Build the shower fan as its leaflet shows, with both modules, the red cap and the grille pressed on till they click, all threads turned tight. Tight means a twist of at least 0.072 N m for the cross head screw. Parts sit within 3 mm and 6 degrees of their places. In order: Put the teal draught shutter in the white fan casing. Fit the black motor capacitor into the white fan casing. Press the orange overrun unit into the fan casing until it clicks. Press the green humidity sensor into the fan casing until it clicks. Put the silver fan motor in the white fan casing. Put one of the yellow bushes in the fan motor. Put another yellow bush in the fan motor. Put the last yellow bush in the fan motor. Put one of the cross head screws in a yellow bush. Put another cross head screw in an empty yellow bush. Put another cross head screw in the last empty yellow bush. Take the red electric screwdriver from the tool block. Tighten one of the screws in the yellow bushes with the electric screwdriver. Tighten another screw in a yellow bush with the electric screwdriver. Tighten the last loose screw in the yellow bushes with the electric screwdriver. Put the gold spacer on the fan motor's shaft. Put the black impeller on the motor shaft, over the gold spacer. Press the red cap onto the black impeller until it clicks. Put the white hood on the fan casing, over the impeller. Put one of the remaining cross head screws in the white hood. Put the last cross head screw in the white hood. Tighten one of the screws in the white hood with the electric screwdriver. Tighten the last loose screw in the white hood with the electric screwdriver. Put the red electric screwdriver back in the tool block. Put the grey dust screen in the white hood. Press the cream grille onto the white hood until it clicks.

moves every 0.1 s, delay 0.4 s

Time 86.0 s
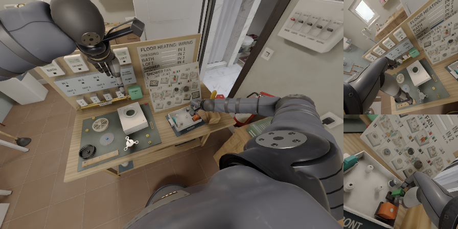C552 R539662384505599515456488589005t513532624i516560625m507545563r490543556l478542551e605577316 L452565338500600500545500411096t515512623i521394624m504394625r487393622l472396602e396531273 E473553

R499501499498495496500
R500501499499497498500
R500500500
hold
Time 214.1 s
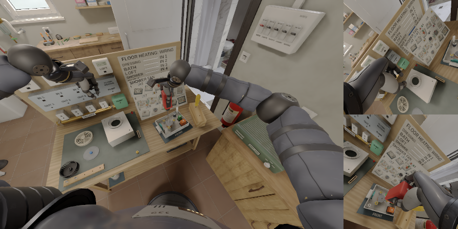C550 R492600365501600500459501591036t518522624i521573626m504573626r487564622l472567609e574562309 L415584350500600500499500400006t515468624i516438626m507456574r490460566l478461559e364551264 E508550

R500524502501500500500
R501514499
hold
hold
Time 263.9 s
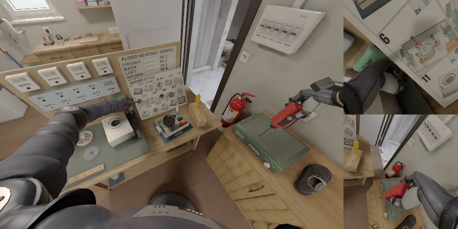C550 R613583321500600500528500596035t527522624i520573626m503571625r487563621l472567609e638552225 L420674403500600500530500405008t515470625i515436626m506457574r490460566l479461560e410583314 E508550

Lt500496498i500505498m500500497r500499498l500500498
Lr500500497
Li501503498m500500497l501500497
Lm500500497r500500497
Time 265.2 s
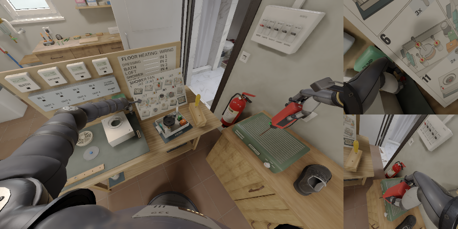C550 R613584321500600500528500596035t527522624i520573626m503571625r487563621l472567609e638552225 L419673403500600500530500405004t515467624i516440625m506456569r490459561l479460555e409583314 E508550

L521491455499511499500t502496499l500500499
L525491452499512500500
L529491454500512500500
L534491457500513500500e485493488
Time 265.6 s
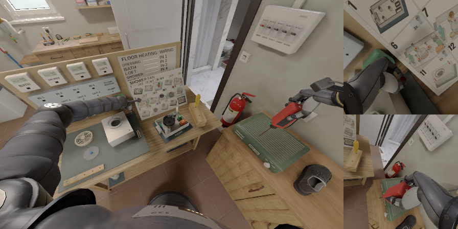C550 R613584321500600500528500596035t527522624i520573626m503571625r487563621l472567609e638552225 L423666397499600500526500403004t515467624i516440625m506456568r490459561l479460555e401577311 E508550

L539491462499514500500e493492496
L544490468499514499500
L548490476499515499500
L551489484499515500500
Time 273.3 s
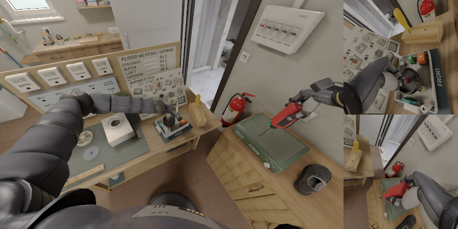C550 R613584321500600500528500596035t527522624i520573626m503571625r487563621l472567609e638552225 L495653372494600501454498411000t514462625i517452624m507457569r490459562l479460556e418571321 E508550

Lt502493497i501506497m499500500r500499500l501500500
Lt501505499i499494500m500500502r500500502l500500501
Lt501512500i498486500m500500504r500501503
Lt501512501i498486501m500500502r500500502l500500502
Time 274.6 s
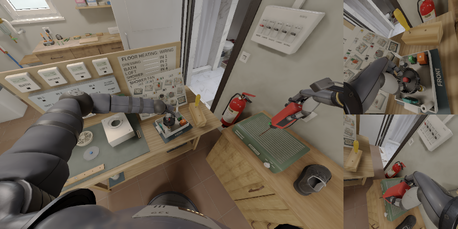C550 R613584321500600500528500596035t527522624i520573626m503571625r487563621l472567609e638552225 L495653372494600501454498411011t515472625i515434625m506457574r490460566l479461559e418571321 E508550

hold
hold
Lt500494500i500503501
hold
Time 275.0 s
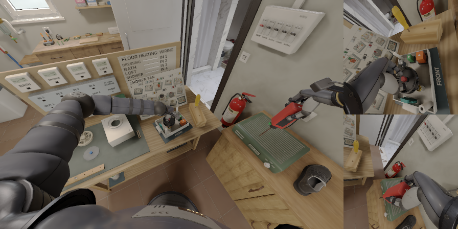C550 R613584321500600500528500596035t527522624i520573626m503571625r487563621l472567609e638552225 L495656372494600501454498411012t515472625i515434625m506457574r490460566l479461559e419573321 E508550

Lt500494500i500505500
Lt500495500i501507500
Lt500500499i501507500
Lt500497499i500503499
Lt501492498i501506497m500500499r500500499l500500499
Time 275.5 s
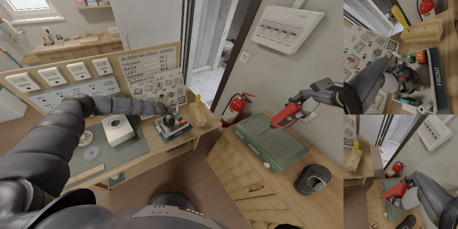C550 R613584321500600500528500596035t527522624i520573626m503571625r487563621l472567609e638552225 L495656372494600501454498411007t515468625i515436626m506457574r490460566l479461559e419573321 E508550

Lt501490498i501507497m500500497r500500497l501500497
L499499499
L499498499m500500497r500500497l501499497
L500498500i501508498m500500497r500500497l500500498
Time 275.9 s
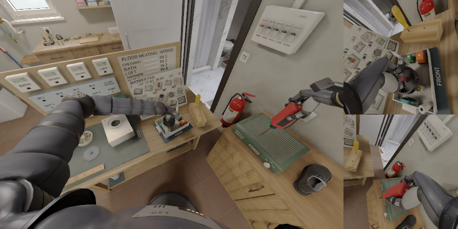C550 R613584321500600500528500596035t527522624i520573626m503571625r487563621l472567609e638552225 L495656372494600501454498411005t515468625i516440627m506457574r490460566l479461559e419573321 E508550

L500498500m500500497l500500498
Lm500500497r500500497l500500498
hold
Lm500500497r499499498l500499498
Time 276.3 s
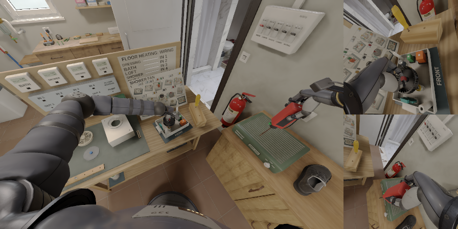C550 R613584321500600500528500596035t527522624i520573626m503571625r487563621l472567609e638552225 L495656371494600501454498411003t515466625i516439626m507456571r490460563l479461556e419573321 E508550

hold
hold
Lt500496499i500504499
Lt500499500i500500501m500500501r501500500l500501501
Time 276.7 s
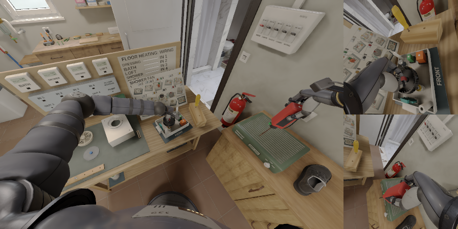C550 R613584321500600500528500596035t527522624i520573626m503571625r487563621l472567609e638552225 L495656371494600501454498411003t515466625i515440626m507456567r491460559l479460554e419573321 E508550

Lt500501500i500499500
Lt500503500i500498500
Lt500504500i499496499
Lt500505499i499494499m500500502r499500502l501500501
Li500496499m500499503r499500503l500500503
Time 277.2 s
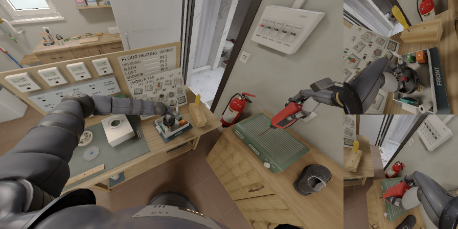C550 R613584321500600500528500596035t527522624i520573626m503571625r487563621l472567609e638552225 L495656371494600501454498411005t515467625i515439627m507456566r490459558l478460553e419573321 E508550

Li500499500m500499504r499500504l500500503
Lm499499503r500500504l500500503
Lt500499500i500501500r500500502l500500503
L500497500m500500502r500500502
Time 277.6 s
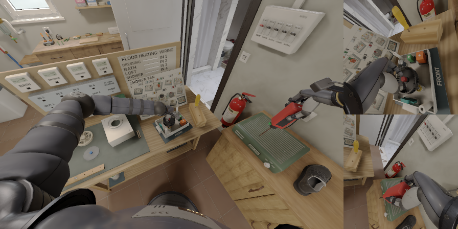C550 R613584321500600500528500596035t527522624i520573626m503571625r487563621l472567609e638552225 L495656372494600501454498411012t515472625i515434626m507456567r490459560l479460554e419573321 E508550

L500492500m500500502r500500502
L499489500l501500501
L499489499m500500501r500501501
L499492499m500501501r500501501e500493502
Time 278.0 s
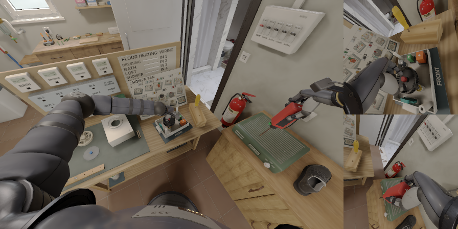C550 R613584321500600500528500596035t527522624i520573626m503571625r487563621l472567609e638552225 L495656372494600501454498411013t515472624i515434626m506455571r490459564l478461558e419573321 E508550

L500496500
Lm500501501
hold
Lm500500501
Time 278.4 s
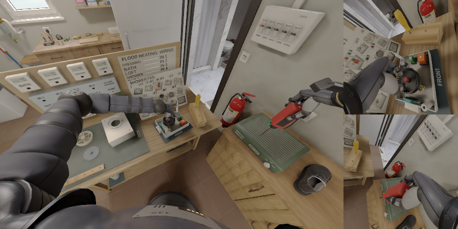C550 R613584321500600500528500596035t527522624i520573626m503571625r487563621l472567609e638552225 L495652371494600501454498411012t515472624i515434625m506455573r490460566l479461559e418571321 E508550

Lt500502500i500497500m500500501
Lt500517502i499480500m499497511r500501505l500501502
Lt500540498i499457493m497473535r498490529l500500517
Lt500554487i501448485m496435538r495455547l497481540
Lt500543483i503460483m498422519r495421535l492439538
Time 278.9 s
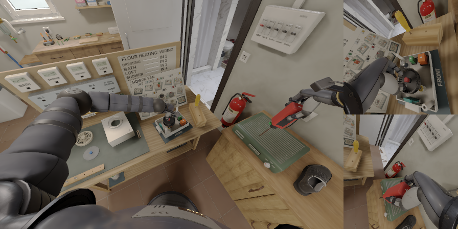C550 R613583321500600500528500596035t527522624i520573626m503571625r487563621l472567609e638552225 L495651371494600501454498411012t515472624i515434625m506456574r490460566l479461559e418569321 E508550

Lt499526484i504479489m500445500r496424508l488418507
Lt500510491i505491494m502476494r502458493l493437483
Lt500504496m501490496r503483492l499472480
Lr503492495l501492491
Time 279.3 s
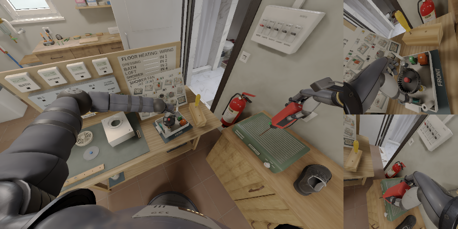C550 R613583321500600500528500596035t527522624i520573626m503571625r487563621l472567609e638552225 L495651372494600501454498411096t515519619i515385616m503412616r486435609l477453592e418569321 E508550

L499494500m500497498
L498484500
L492474503500501500500t500494506i500509507m500509507r500509508l503508509
L481468506500502500500t500488510i500512510m500512510r500512510l503510511
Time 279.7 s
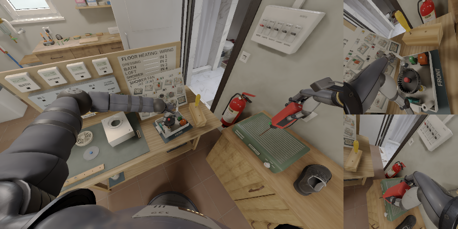C550 R613583321500600500528500596035t527522624i520573626m503571625r487563621l472567609e638552225 L495651372494600501454498411096t515536607i521371607m504371610r487373607l469377586e418569321 E508550

L468472510500506499500i500512510m500512510r500512510l502511511e472476491
L458484513500511499500t500491505i500511507m500511507r500506504l501505505
L451493515499513499500t500495503i500507504m500506504r500506504l500505504
L448496514499513499500t500496502m500504502r500505503
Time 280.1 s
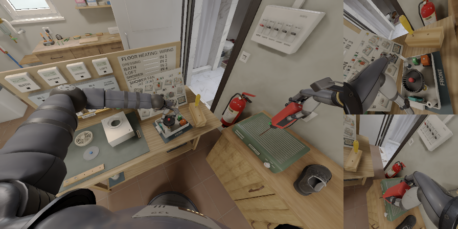C550 R613584321500600500528500596035t527522624i520573626m503571625r487563621l472567609e638552225 L493643372494600502453499412096t515533610i521375611m504374613r488374609l471379589e415566321 E508550

L447497511499513499500t500497502
L447497508500513499500t500501500i500502501m500502500
L447497504500513499500t500495501i500507503m500504501
L446498500499513499500t500501499i501500500m500499500
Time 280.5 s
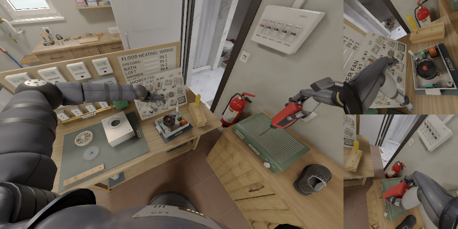C550 R613583321500600500528500596035t527522624i520573626m503571625r487563621l472567609e638552225 L475637378495600502440499420096t515521618i521388620m504387622r488385617l472390598e403558316 E508550

L446498497499513499500t500499500i500498499m500499500
L447498494499513499500e481508480
L449499491499513500500e484504481
L451500489500512500500e487504485
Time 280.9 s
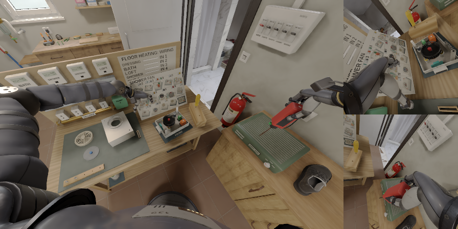C550 R613583321500600500528500596035t527522624i520573626m503571625r487563621l472567609e638552225 L452635381497600502426499433096t515518620i521392622m504390622r488387618l472392599e391558308 E508550

L454508486499511500500
L459520484499511500500
L462528483499510500500
L464529483499509500500
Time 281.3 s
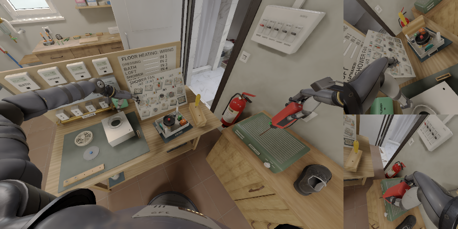C550 R613583321500600500528500596035t527522624i520573626m503571625r487563621l472567609e638552225 L429635379498600501415499448096t515518619i521389621m504388622r488387618l472391599e382561299 E508550

L470524485500507500500
L478518489500506500500
L486511493
hold
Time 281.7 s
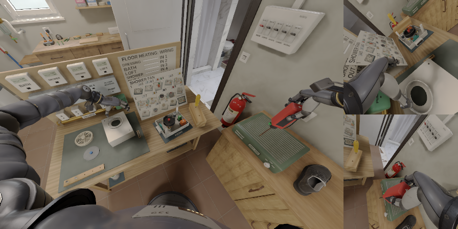C550 R613584321500600500528500596035t527522624i520573626m503571625r487563621l472567609e638552225 L411644372499600500408499461096t515518619i521389621m504388622r488387618l472391599e379566293 E508550

L499500499500500500500
hold
hold
hold
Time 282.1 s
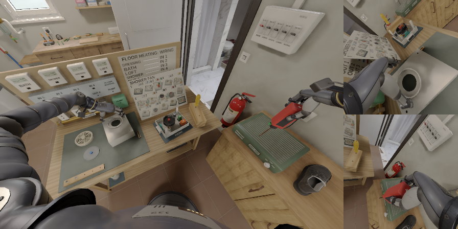C550 R613584321500600500528500596035t527522624i520573626m503571625r487563621l472567609e638552225 L403651368499600500405500468096t515518619i521389621m504388622r488387619l472391599e378570292 E508550

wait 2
L499508499
L499516499499501499500
L499519499
L500517499500500500500
L500514499
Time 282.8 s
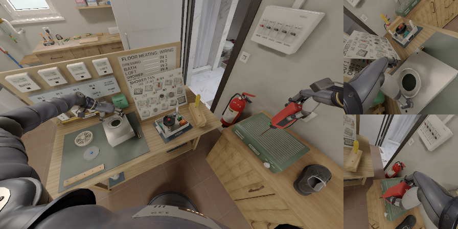C550 R613584321500600500528500596035t527522624i520573626m503571625r487563621l472567609e638552225 L403651368499600500405500468096t515518619i521389621m504388622r488387619l472391599e378570292 E508550

L500510500e504503504
L499506500
hold
L500501499
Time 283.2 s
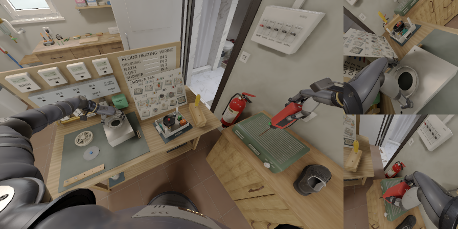C550 R613584321500600500528500596035t527522624i520573626m503571625r487563621l472567609e638552225 L403658367500600499405500469096t515518619i521389621m504388622r488387619l472391599e381574293 E508550

Lm500499500
hold
hold
L500500500t500498502i500502502m500503503r500505503l500507505
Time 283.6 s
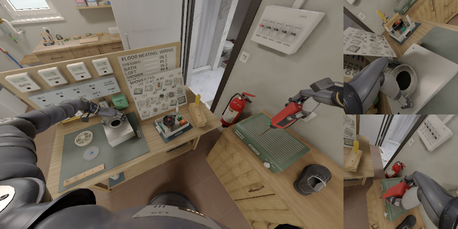C550 R613584321500600500528500596035t527522624i520573626m503571625r487563621l472567609e638552225 L403660367500600500405500468096t515518619i521389621m504388622r488387619l472391599e382575295 E508550

Lt500497503i500503503m500505503r500506503l500508505
Lt500496503i500505503m500506503r500506502
Lt500493503i500508503m500507502r500506501l500504502
Lt500493502i500507502m500507501l500505502
Lt500494502m500507501r500505500l500505502
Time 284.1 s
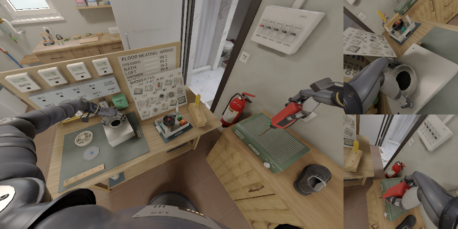C550 R613584321500600500528500596035t527522624i520573626m503571625r487563621l472567609e638552225 L403660367500600500405500468096t515518620i521389622m504388623r488390620l472395602e382575295 E508550

Lt500499500i500506500r500505500l500505502
Li500506500m500504501r500505500l499506501
Li500501500r500505500l499505501
Lt500495502i500503501m500499500r500501500l499497499
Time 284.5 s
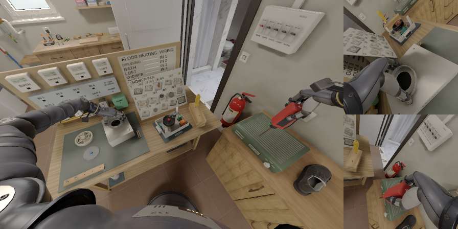C550 R613584321500600500528500596035t527522624i520573626m503571625r487563621l472567609e638552225 L403660368501600500405501469096t515512623i521398625m504391624r488397622l473406607e382575295 E508550

Lt500481505i500510502m500502501l499487495
Lt501467504i500519502m500507501
Lt501457503i499525502m500512502
Lm500511501r500501500
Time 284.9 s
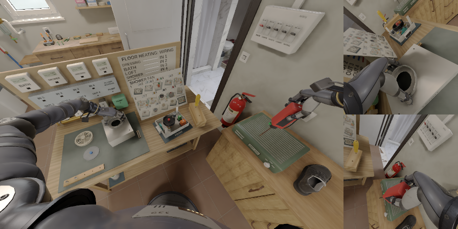C550 R613584321500600500528500596035t527522624i520573626m503571625r487563621l472567609e638552225 L403660368501600500405501469096t515512623i521400625m504393624r488403622l473416611e382575295 E508550

Lt501460501i499528501m500510502r500507501
R500499500 Lm500508501
Lr500507501
L501502500
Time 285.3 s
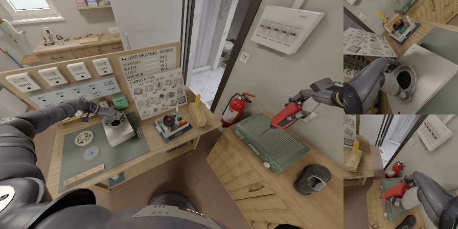C550 R613584321500600500528500596035t527522624i520573626m503571625r487563621l472567609e638552225 L403660368500600500405500468094t515507625i521399625m504396624r488401621l473406607e382575295 E508550

L500499500
L500496500
R499499501 L499495500
hold
hold
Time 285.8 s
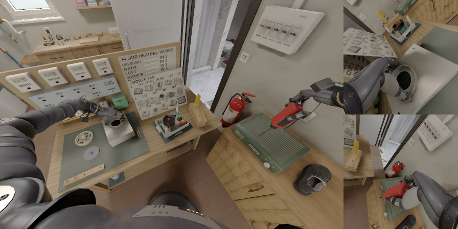C550 R613584321500600500528500596035t527522624i520573626m503571625r487563621l472567609e638552225 L403660367501600500405501468093t515507624i521400625m504398624r487403622l473406607e382575294 E508550

hold
hold
Le500503499
Le499508496
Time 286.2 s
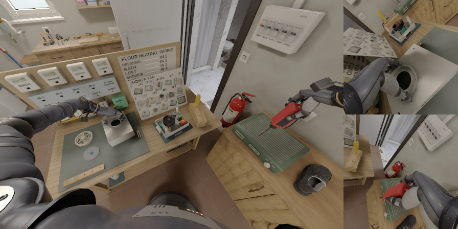C550 R613584321500600500528500596035t527522624i520573626m503571625r487563621l472567609e638552225 L403659367500600500405500469093t515507625i521400625m504398625r487403622l473406607e381574294 E508550

L500499499e499511494
R500498499 Le500511495
Le501511495
Le501511495
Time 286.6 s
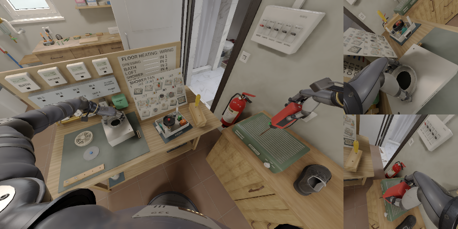C550 R613584321500600500528500596035t527522624i520573626m503571625r487563621l472567609e638552225 L403659367500600500405500469093t515507625i521400625m504398625r487403622l473406607e381574294 E508550

Le502512495
Le503513496
Le503513496
Le503513496
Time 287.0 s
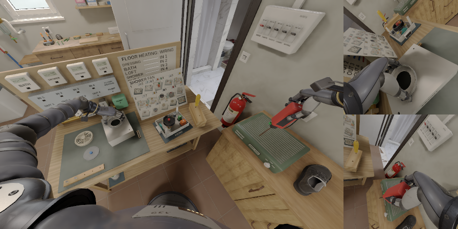C550 R613583321500600500528500596035t527522624i520573626m503571625r487563621l472567609e638552225 L403659367500600500405500468093t515507625i521400625m504398625r487403622l473406607e381579291 E508550

Lt501461501i498528501m501506501r501506500
hold
hold
L500487500
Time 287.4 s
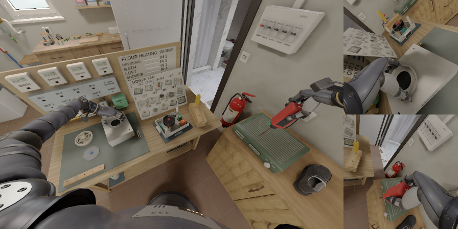C550 R613584321500600500528500596035t527522624i520573626m503571625r487563621l472567609e638552225 L403659367500600500405500468093t515507625i521400625m504398625r487403622l473405607e382584289 E508550

L501474500
L503459499
L506453497500499500500
L514460494500494500500
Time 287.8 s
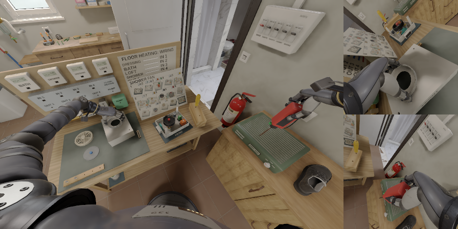C550 R613583321500600500528500596035t527522624i520573626m503571625r487563621l472567609e638552225 L403658367500600500405500468093t515507624i521400625m504398625r488403622l473405607e383586289 E508550

L523474492500488500500
L529487490499484499500
L533493490499482499500
L535497490500481500500
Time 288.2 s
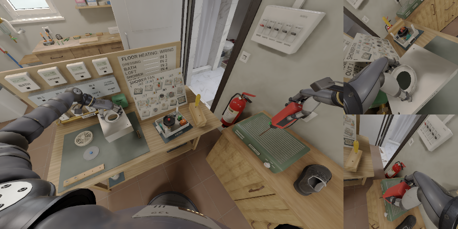C550 R613583321500600500528500596035t527522624i520573626m503571625r487563621l472567609e638552225 L405641367499600500406500467093t515507624i521400625m504398625r488403622l473405607e378580286 E508550

L536498491500481500500
L537499493500481499500
L537498495500481499500t501462501i498529501r501507501l500498499
L537498497500481499500
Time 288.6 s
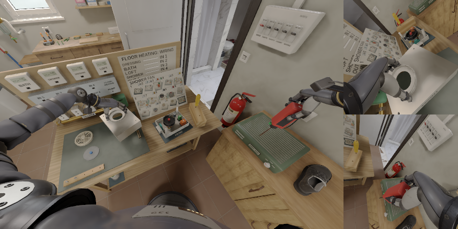C550 R613583321500600500528500596035t527522624i520573626m503571625r487563621l472567609e638552225 L418636363499600499416499445093t515507624i521400625m504398625r488403622l472405607e372575279 E508550

L537498498500481499500
L538498499500481499500
L538497501500481499500
L536495505500481500500
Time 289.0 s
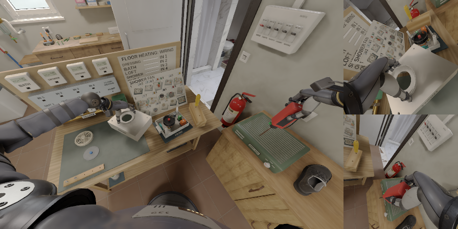C550 R613583321500600500528500596035t527522624i520573626m503571625r487563621l472567609e638552225 L433636360499600500435499424093t515507624i521400625m504398625r488403622l473405607e372575278 E508550

L535494508500480500500
L535495510501480500500
L535497512501481500500
L534498513500481500500
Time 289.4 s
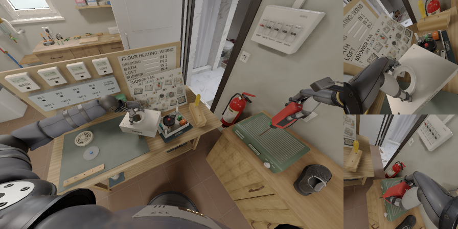C550 R613583321500600500528500596035t527522624i520573626m503571625r487563621l472567609e638552225 L450636360500600499459499409093t515507624i521400625m504398625r488403622l473405607e377582284 E508550

L532498514500481500500
L532499517500482500500e543510525
L532499519500482500500e545507524
L531499518501482500500e546505521
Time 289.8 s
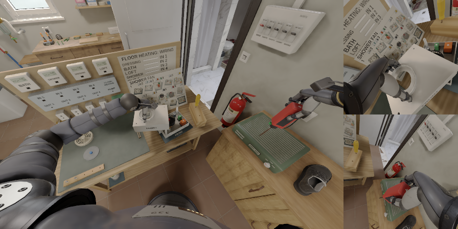C550 R613583321500600500528500596035t527522624i520573626m503571625r487563621l472567609e638552225 L465634365500600500487500401093t515507624i521400625m504398625r488403622l473405607e391592295 E508550

L528499516501484500500
L520501511501489500500
L511505505500494500500
L503504502
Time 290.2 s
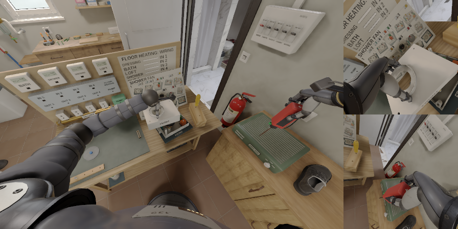C550 R613584321500600500528500596035t527522624i520573626m503571625r487563621l472567609e638552225 L479635373500600499515499401093t515507624i521400625m504398625r488403622l473404607e411597306 E508550

L500501500
L499499499
Lt500463502m501505501
hold
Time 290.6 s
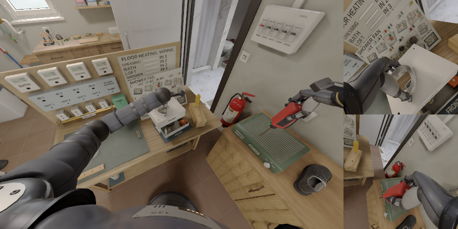C550 R613584321500600500528500596035t527522624i520573626m503571625r487563621l472567609e638552225 L486636377500600499530499405093t515507624i521400625m504398625r488403622l473404607e424599311 E508550

hold
hold
hold
hold
